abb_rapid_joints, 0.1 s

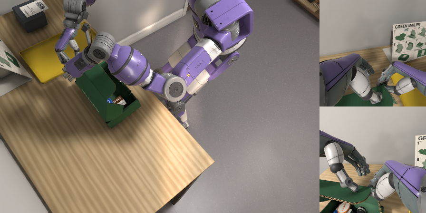R joints 105 31 -75 85 79 -47 57, 616 29 214, -16 63 -76, 98 17 -7, 0, tips 13 37 124, 22 48 124, 4 51 124, -12 47 121. L joints 92 23 -37 86 55 -93 67, 616 57 252, -15 -56 -81, -93 -21 32, 55, tips 16 -12 125, 21 -82 126, 4 -82 126, -13 -83 122. Torso joints 406. Base. Camera 758 765 1201, -32 -39 -87, -88 45 13
T_ROB_R: MoveAbsJ [105.0,31.2,-75.0,85.1,79.0,-47.3,56.9], vmax, fine, tool0;
T_ROB_R: g_MoveTo 0.0;
T_ROB_R: Set_thumb [13.2,36.7,123.8];
T_ROB_R: Set_index [21.6,47.7,124.4];
T_ROB_R: Set_middle [3.7,50.6,123.7];
T_ROB_R: Set_ring [-12.3,47.1,120.8];
T_ROB_L: MoveAbsJ [92.3,22.8,-37.1,86.1,54.7,-93.1,67.4], vmax, fine, tool0;
T_ROB_L: g_MoveTo 55.4;
T_ROB_L: Set_thumb [15.7,-12.0,124.6];
T_ROB_L: Set_index [20.6,-82.4,125.6];
T_ROB_L: Set_middle [3.9,-82.4,125.7];
T_ROB_L: Set_ring [-12.6,-83.2,121.9];
Set_torso [405.6];
Set_base [0.0,0.0,0.0];

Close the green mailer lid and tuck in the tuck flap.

T_ROB_R: MoveAbsJ [106.0,28.5,-74.7,79.6,83.0,-50.9,54.3], vmax, fine, tool0;
T_ROB_R: Set_thumb [20.4,74.4,104.3];
T_ROB_R: Set_index [18.2,29.0,113.8];
T_ROB_R: Set_middle [4.1,46.4,121.6];
T_ROB_R: Set_ring [-11.5,43.5,119.1];
T_ROB_L: MoveAbsJ [93.1,21.8,-37.3,82.6,55.5,-93.2,66.1], vmax, fine, tool0;
T_ROB_L: g_MoveTo 74.5;
T_ROB_L: Set_thumb [6.2,7.4,121.4];
T_ROB_L: Set_index [20.6,-82.8,125.6];
T_ROB_L: Set_middle [3.9,-82.7,125.6];
T_ROB_L: Set_ring [-12.6,-83.0,121.8];
Set_base [-0.1,0.1,0.0];
